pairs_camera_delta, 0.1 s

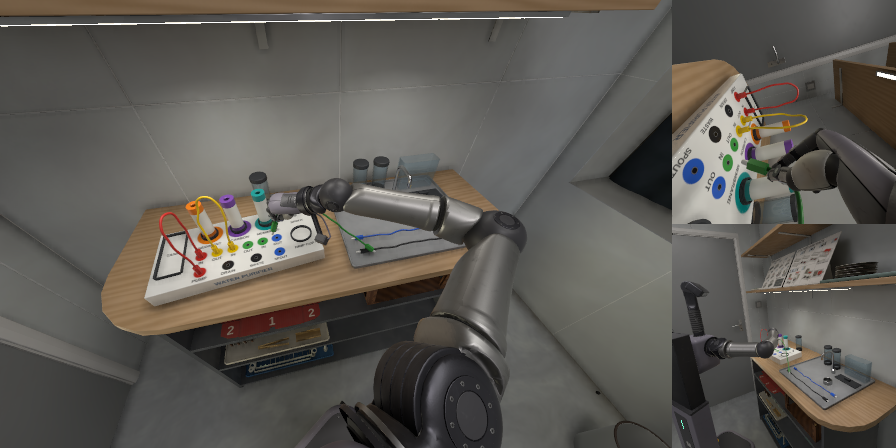R -153 -15 583, -36 32 88, -93 -24 -29, 0, tips 13 35 105, 14 44 106, 5 38 53, -9 36 47. Base. Head -43 45. Camera 1411, 0 -71 -70

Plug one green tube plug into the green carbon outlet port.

position x=-63 y=+8 z=+9 rotation rx=+20.4 ry=+1.9 rz=-11.5 thumb thumb_x=+7 thumb_y=+43 thumb_z=-32 index index_x=+11 index_y=-41 index_z=-34 middle middle_x=+0 middle_y=+0 middle_z=+0 ring ring_x=+0 ring_y=+0 ring_z=+0 | base forward=+0 left=+0 turn_left=+0.0
